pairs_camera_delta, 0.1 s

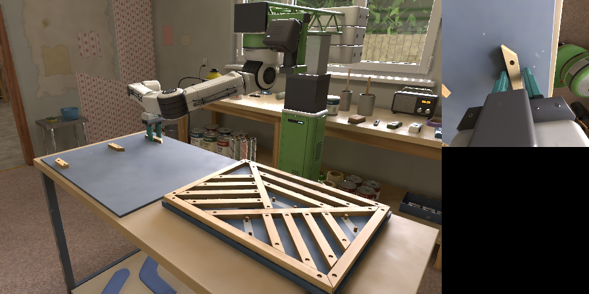R -310 -46 1398, 0 94 35, 67 -25 69, 36. Base. Camera 468, 0 -94 -35

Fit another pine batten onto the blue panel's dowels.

position x=+0 y=+0 z=+0 grip=-36 | base forward=+0 left=+0 turn_left=+0.0
